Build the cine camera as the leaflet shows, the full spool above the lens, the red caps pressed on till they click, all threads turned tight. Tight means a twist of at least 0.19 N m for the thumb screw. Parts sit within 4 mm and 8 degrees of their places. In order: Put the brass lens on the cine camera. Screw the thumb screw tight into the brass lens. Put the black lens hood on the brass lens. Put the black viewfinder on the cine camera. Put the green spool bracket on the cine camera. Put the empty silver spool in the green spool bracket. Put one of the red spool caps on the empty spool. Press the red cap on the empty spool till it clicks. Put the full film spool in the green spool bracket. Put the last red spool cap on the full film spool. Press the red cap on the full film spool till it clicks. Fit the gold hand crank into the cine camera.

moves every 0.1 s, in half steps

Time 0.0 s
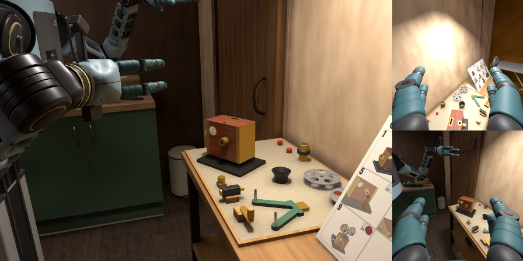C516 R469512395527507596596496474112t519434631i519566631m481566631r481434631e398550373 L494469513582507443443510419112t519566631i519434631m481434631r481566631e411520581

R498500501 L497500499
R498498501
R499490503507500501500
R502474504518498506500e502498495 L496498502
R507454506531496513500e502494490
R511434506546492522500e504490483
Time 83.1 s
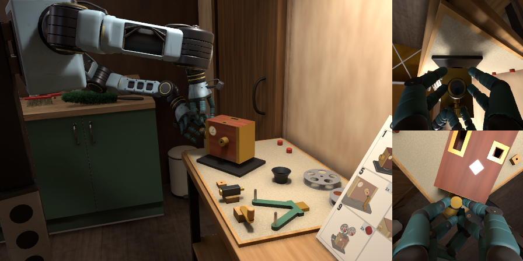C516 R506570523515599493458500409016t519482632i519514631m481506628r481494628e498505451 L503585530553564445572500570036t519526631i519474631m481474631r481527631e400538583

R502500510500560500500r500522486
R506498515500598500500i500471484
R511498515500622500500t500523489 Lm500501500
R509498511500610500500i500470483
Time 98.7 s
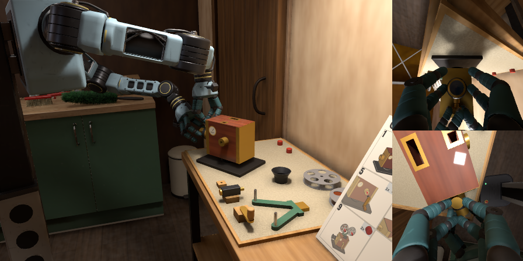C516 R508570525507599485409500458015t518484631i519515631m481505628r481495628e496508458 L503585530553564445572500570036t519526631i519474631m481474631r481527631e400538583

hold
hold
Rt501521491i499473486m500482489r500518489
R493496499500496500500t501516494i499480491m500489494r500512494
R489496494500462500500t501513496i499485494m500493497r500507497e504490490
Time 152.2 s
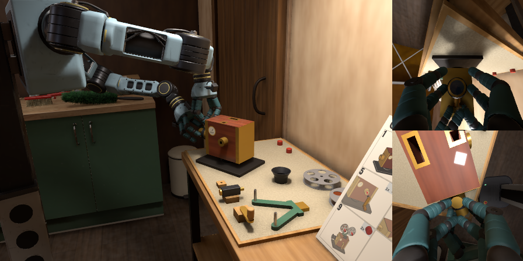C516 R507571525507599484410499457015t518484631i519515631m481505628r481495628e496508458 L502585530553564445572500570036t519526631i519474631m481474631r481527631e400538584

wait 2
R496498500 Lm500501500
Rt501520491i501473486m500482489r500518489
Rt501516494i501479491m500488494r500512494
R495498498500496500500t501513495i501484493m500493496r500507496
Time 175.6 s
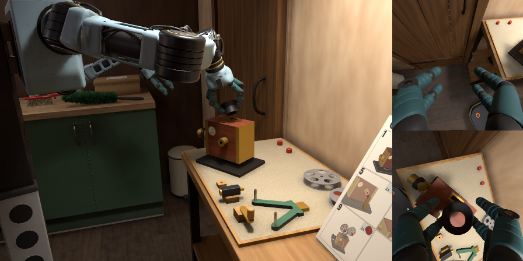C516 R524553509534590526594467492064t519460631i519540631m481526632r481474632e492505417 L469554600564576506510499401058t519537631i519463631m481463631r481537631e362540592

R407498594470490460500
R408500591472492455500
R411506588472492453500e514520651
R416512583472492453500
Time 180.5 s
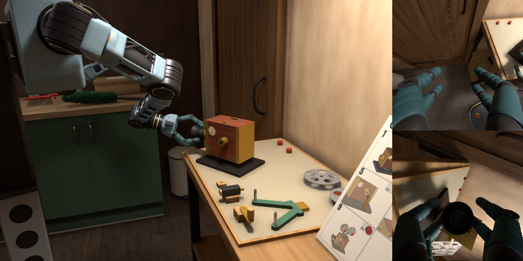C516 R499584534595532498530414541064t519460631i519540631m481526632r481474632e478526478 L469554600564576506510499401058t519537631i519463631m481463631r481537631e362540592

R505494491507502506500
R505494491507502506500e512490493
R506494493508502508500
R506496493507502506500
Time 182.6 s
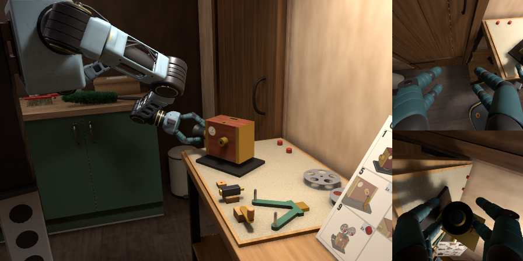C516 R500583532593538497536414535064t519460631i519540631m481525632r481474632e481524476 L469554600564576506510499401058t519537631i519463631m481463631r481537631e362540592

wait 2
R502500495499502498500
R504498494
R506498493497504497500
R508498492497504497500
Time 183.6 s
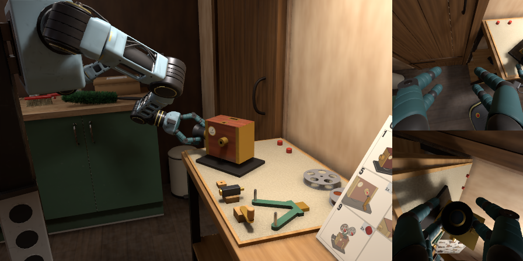C516 R501583532593537495536414535064t519460631i519540631m481525632r481474632e480525476 L469554600564576506510499401058t519537631i519463631m481463631r481537631e362540592

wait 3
R499500498
R496500500
R491500504
R485502511
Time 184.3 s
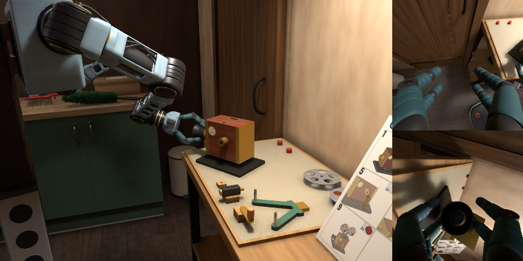C516 R500583532593537495536414535064t519460631i519540631m481525632r481474632e480525477 L469554600564576506510499401058t519537631i519463631m481463631r481537631e362540592

R482502514
R479502517
R478502516
R482502514
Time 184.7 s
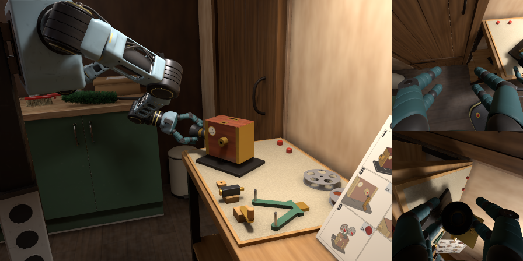C516 R497584535593537495536414535064t519460631i519540631m481525632r481474632e477526479 L468554600564576506510499401058t519537631i519463631m481463631r481537631e362540592

R485500511
R488500507
hold
hold
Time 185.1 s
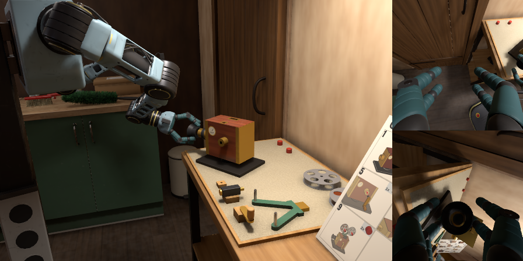C516 R495584537593537495536414535064t519460631i519540631m481525632r481474632e475527481 L469554600564576506510499401058t519537631i519463631m481463631r481537631e362540592

hold
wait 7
R501500497
R501500497498500496500
R503500497496498495500
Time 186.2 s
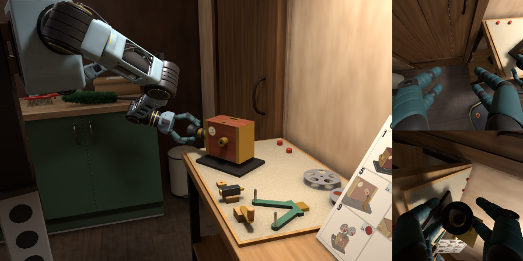C516 R495584537593536495535414536064t519460631i519540631m481525632r481474632e475527481 L469554600564576506510499401058t519537631i519463631m481463631r481537631e362540592

R503500497495498493500
R504500494493498494500
R506500493
R507500491497500497500
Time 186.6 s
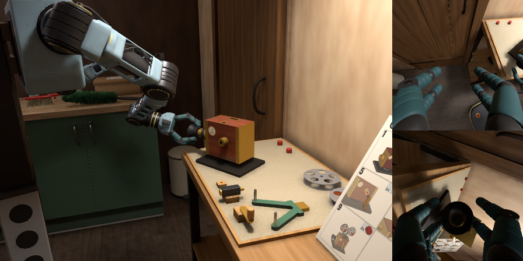C516 R496584537594533494532414539064t519460631i519540631m481525632r481474632e475527481 L469554600564576506510499401058t519537631i519463631m481463631r481537631e362540592

R508498488
R510498487499500498500
R510498487
R510498487
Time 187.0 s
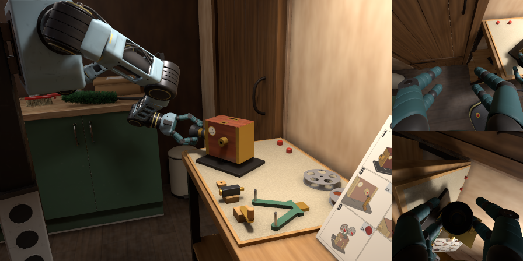C516 R498584535595532494532414539064t519460631i519540631m481525632r481474632e476527480 L469554600564576506510499401058t519537631i519463631m481463631r481537631e362540592

R510498487
R510496487
R510496487503502503500
R509494490504502505500
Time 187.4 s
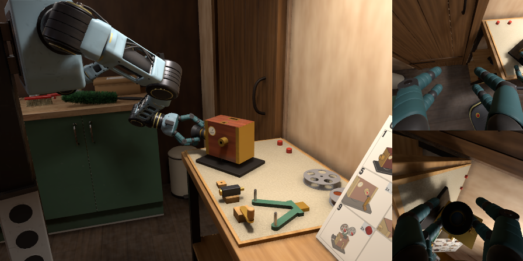C516 R499584534594533494532414539064t519460631i519540631m481525632r481474632e477527479 L469554600564576506510499401058t519537631i519463631m481463631r481537631e362540592

R509494490507502506500e516488491
R509494490507500506500
R507496491507500506500
R505496491
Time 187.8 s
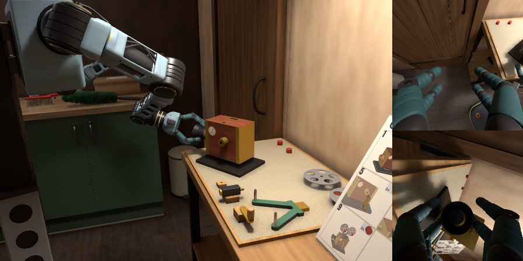C516 R501584533593536495536414535064t519460631i519540631m481525632r481474632e480525477 L469554600564576506510499401058t519537631i519463631m481463631r481537631e362540592

R503496492503500503500
hold
hold
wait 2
R502500495500502500500
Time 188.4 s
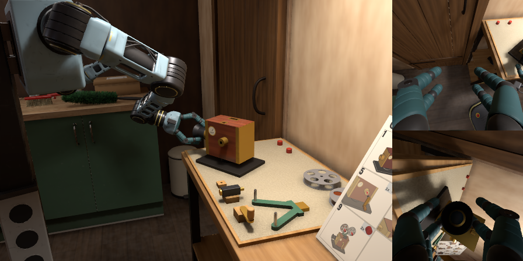C516 R501583532593537496536414535064t519460631i519540631m481525632r481474632e481525476 L468554600564576506510499401058t519537631i519463631m481463631r481537631e362540592

R502498495501502502500
R504498494501504502500
R504498494503506501500
R505498491503506501500
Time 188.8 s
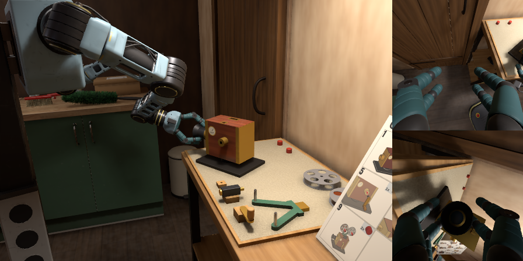C516 R501583532592538494538414534064t519460631i519540631m481525632r481474632e481525476 L468554600564576506510499401058t519537631i519463631m481463631r481537631e362540592

R505498491503506503500
R507498491503506503500
hold
hold
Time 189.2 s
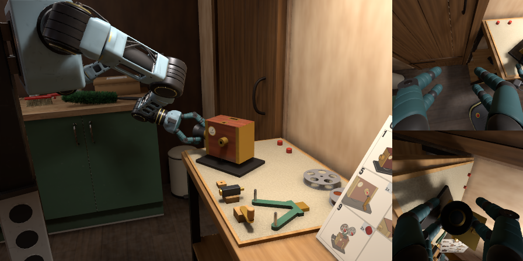C516 R501583532592540492540414531064t519460631i519540631m481525632r481474632e481525476 L468554600564576506510499401058t519537631i519463631m481463631r481537631e362540592

R498500496500498500500
hold
hold
hold
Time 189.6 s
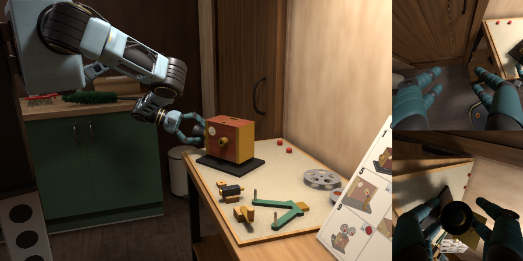C516 R501583532592540493540414531064t519460631i519540631m481525632r481474632e481525476 L469554600564576506510499401058t519537631i519463631m481463631r481537631e362540592

hold
hold
R502498495500502500500
hold
R504498494500504500500
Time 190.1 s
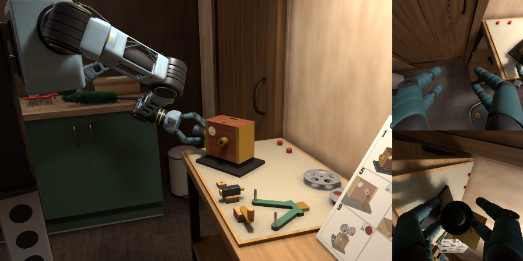C516 R501583532591540492540414531064t519460631i519540631m481525632r481474632e481525476 L468554600564576506510499401058t519537631i519463631m481463631r481537631e362540592

R506498493499506498500
R506498493499508498500
R500498496500500500500
R499500498500500500500
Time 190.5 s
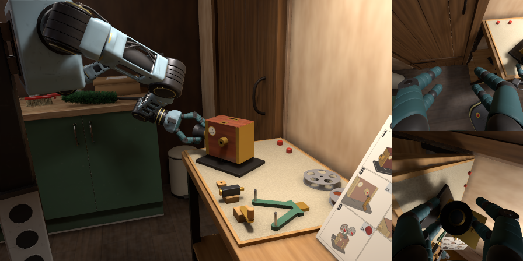C516 R501583532591539490540414530064t519460631i519540631m481524632r481473632e480525476 L468554600564576506510499401058t519537631i519463631m481463631r481537631e362540592

hold
hold
hold
hold
R497500499500502500500
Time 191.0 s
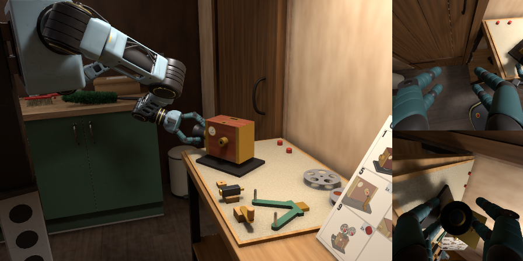C516 R501583532591539490540414531064t519460631i519540631m481525632r481474632e480525476 L468554600564576506510499401058t519537631i519463631m481463631r481537631e362540592

R496500502
R492500506
R487500510
R482500514
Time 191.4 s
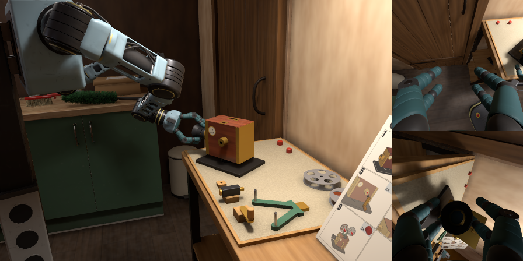C516 R500583533591539489541414530064t519460631i519540631m481525632r481474632e479526478 L469554600564576506510499401058t519537631i519463631m481463631r481537631e362540592

R481500517
R481500517
R482500514
R485500511
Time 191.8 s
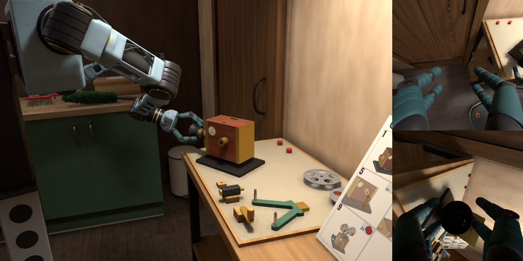C516 R497584536591539489541414530064t519460631i519540631m481525632r481474632e476527480 L468554600564576506510499401058t519537631i519463631m481463631r481537631e362540592

R490500507
R493500503
hold
hold
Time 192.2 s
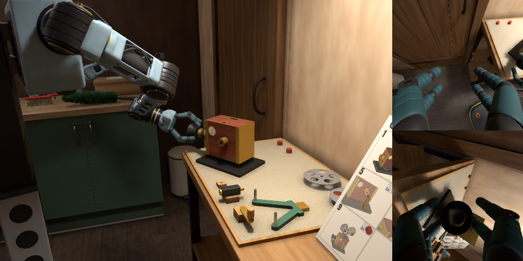C516 R496584537591539489541414530064t519460631i519540631m481525632r481474632e475527481 L469554600564576506510499401058t519537631i519463631m481463631r481537631e362540592

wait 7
R501498497499502498500
R500500496498504496500
R502500495498504494500
R504500494496506495500
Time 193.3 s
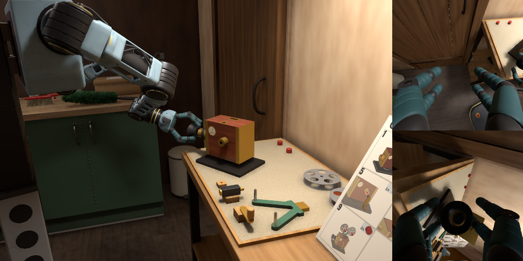C516 R496584537592538488540413530064t519460631i519540631m481525632r481474632e474528482 L469554600564576506510499401058t519537631i519463631m481463631r481537631e362540592

R504500494496506495500
R506500493496506495500
R505500491496504495500
R507500491
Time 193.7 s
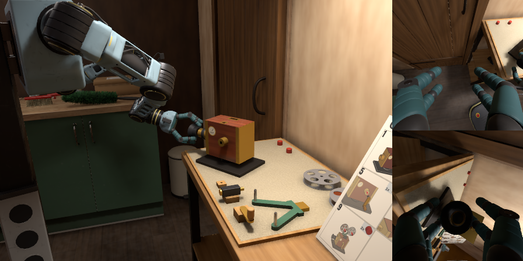C516 R497584536592535484538413531064t519460631i519540631m481525632r481474632e472528483 L469554600564576506510499401058t519537631i519463631m481463631r481537631e362540592

R508498488499502498500
R510498487
R510498487
R510498487
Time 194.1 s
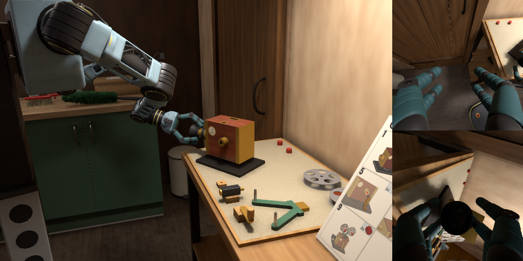C516 R499584535592534483538413531064t519460631i519540631m481525632r481474632e473528482 L469554600564576506510499401058t519537631i519463631m481463631r481537631e362540592

R510498487
R509496485
R509496485501500502500
R510494487504500505500
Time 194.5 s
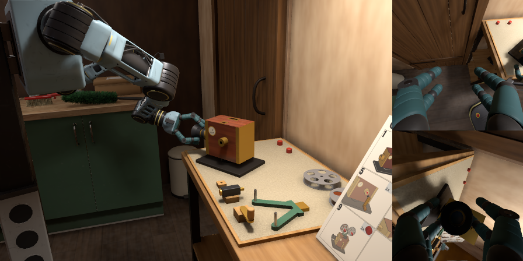C516 R500584533592534483538413531064t519460631i519540631m481525632r481474632e475528480 L469554600564576506510499401058t519537631i519463631m481463631r481537631e362540592

R508494488507500506500
R509494490507500506500
R505496491504500505500
R503496492
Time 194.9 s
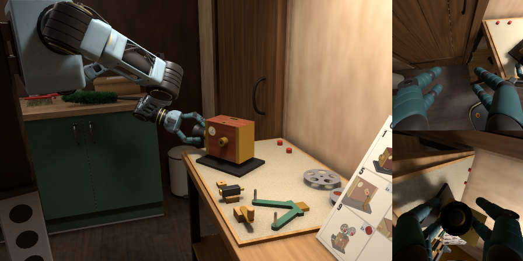C516 R501583532591538484541413529064t519460631i519540631m481524632r481473632e478527478 L469554600564576506510499401058t519537631i519463631m481463631r481537631e362540592

R499498498500500500500
hold
R499500498
hold
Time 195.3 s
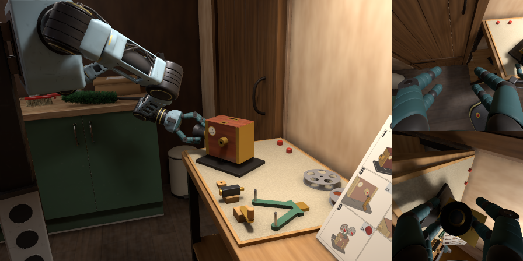C516 R501583532591538484541413529064t519460631i519540631m481524632r481473632e478527478 L469554600564576506510499401058t519537631i519463631m481463631r481537631e362540592

hold
hold
hold
R500498496
R502498495500502500500
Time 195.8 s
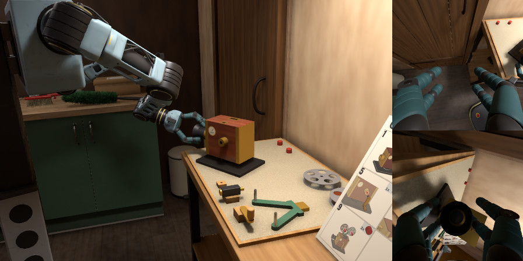C516 R501583532591538484541413529064t519460631i519540631m481524632r481473632e478527478 L469554600564576506510499401058t519537631i519463631m481463631r481537631e362540592

R503498492
R505498491500504500500
R505498491
R498498496500500500500
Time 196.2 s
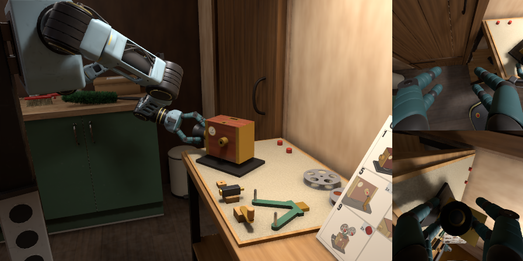C516 R501583532591538483541414528064t519460631i519540631m481524632r481473632e478527478 L468554600564576506510499401058t519537631i519463631m481463631r481537631e362540592

R499500498500500500500
hold
hold
hold
hold
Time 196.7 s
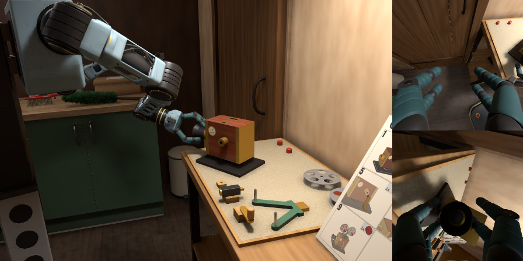C516 R501583532591538483541414529064t519460631i519540631m481524632r481473632e477527478 L468554600564576506510499401058t519537631i519463631m481463631r481537631e362540592

hold
R502498495502502499500
hold
R503498492500504500500
R505498491
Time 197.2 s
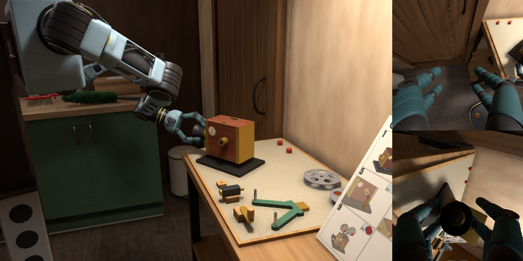C516 R501583532591538482541413528064t519460631i519540631m481524632r481473632e477527478 L468554600564576506510499401058t519537631i519463631m481463631r481537631e362540592

R507498491500504500500
R500498496500500500500
hold
R499500498
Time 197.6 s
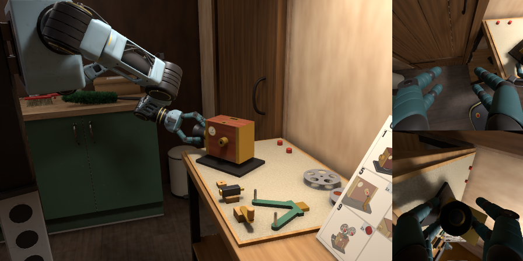C516 R502583532591538481542414528064t519460631i519540631m481524632r481473632e477527478 L468554600564576506510499401058t519537631i519463631m481463631r481537631e362540592

hold
hold
hold
R499500498502502499500
R496500502
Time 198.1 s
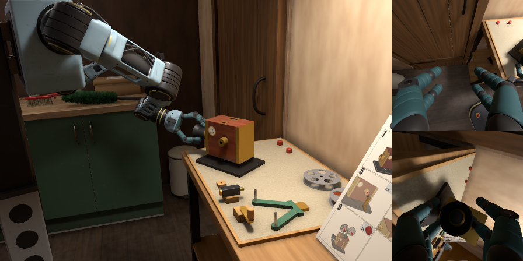C516 R501583532591538481542413528064t519460631i519540631m481524632r481473632e477528479 L469554600564576506510499401058t519537631i519463631m481463631r481537631e362540592

R493500505
R489498509500500500500
R485498511
R481498512
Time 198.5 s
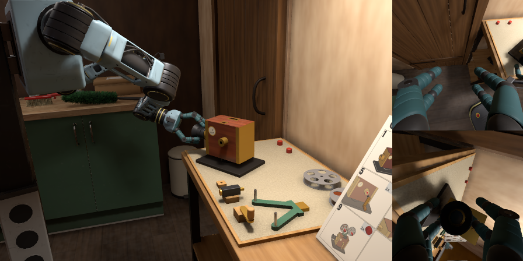C516 R501583533591538481542413527064t519460631i519540631m481524632r481473632e475528480 L469554600564576506510499401058t519537631i519463631m481463631r481537631e362540592

R484500513
R484500513
R487500510
R490500507
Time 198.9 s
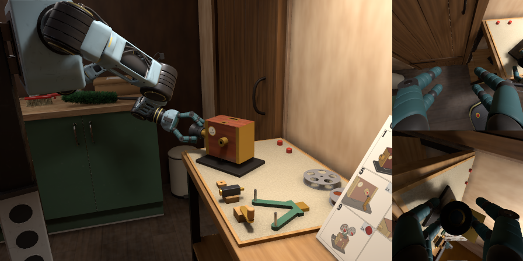C516 R498583536591538481542413527064t519460631i519540631m481524632r481473632e473529482 L469554600564576506510499401058t519537631i519463631m481463631r481537631e362540592

hold
hold
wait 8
R498498496499500498500
R498500494497498497500
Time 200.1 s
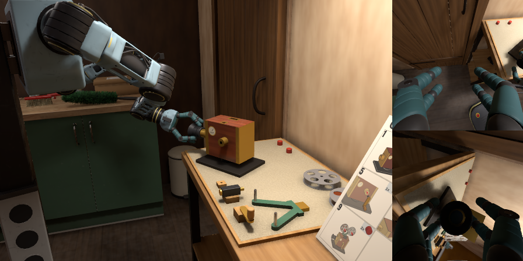C516 R497583537591538481542413528064t519460631i519540631m481524632r481473632e472529483 L469554600564576506510499401058t519537631i519463631m481463631r481537631e362540592

R500500494496496495500
R499500492494496496500
R499500492493496494500
R499500492493496494500
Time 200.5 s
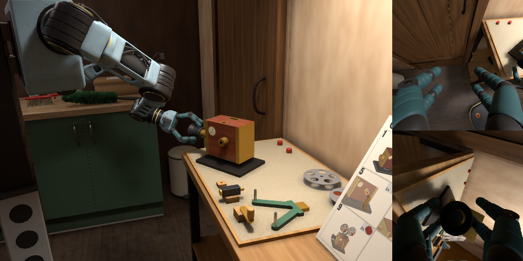C516 R497584536592535482539413531064t519460631i519540631m481524632r481473632e472529483 L469554600564576506510499401058t519537631i519463631m481463631r481537631e362540592

R499500492495496493500
R501500493495496493500
R504500490
R506500489
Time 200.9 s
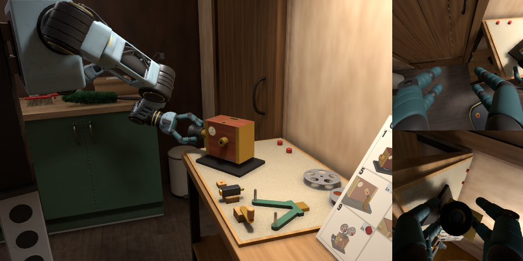C516 R497584535593531483535413534064t519460631i519540631m481524632r481473632e472529483 L469554600564576506510499401058t519537631i519463631m481463631r481537631e362540592

R508498488
R510498487
R510498487
R510498487
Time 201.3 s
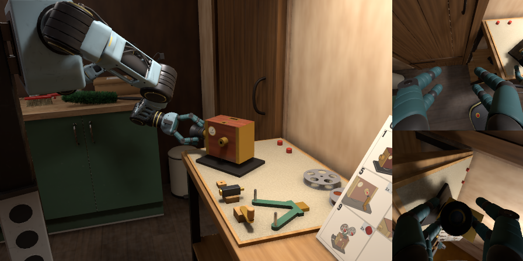C516 R499584534594531483535413535064t519460631i519540631m481524632r481473632e473529481 L469554600564576506510499401058t519537631i519463631m481463631r481537631e362540592

R510496487
R510496487501502502500
R511496489503502503500
R511496489504502505500
